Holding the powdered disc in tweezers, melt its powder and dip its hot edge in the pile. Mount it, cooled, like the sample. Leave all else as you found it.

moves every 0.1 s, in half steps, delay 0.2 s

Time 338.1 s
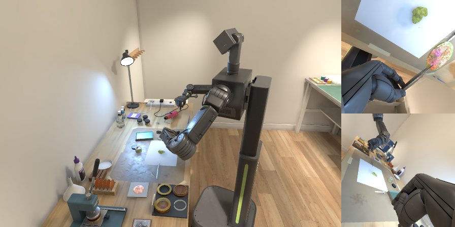C527 R516689645473591467443458430000t518537568i515539604m505537562r492534556l481532550e608651655 L510689554535499594474404509000t512467604i520454605m505454605r492464547l482464543e512641448

Re498484499
R501496498
hold
hold
hold
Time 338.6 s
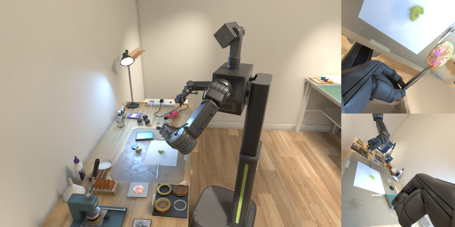C527 R516685645473591467443458430000t518537568i515539604m505537562r492534556l481532550e608647655 L510686554535499594474404509000t512467604i520454605m505454605r492464547l482464543e512637448

B500501501
B498507509
B495519524
B491533541
B487543555
L498500486 B484550564
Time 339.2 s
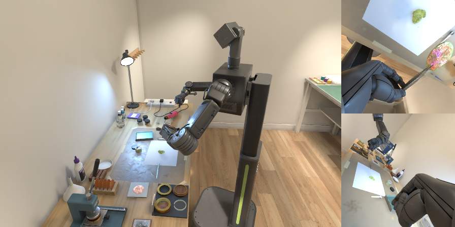C527 R508686634475590465448457426000t518537568i515539604m505537562r492534556l481532550e599647648 L508685543529500596474404508000t512467604i520454605m505454605r492464547l482464543e516636435

B483553567
Lt500488496m500504498 B484551565
B486545558
B489536547
B493524531
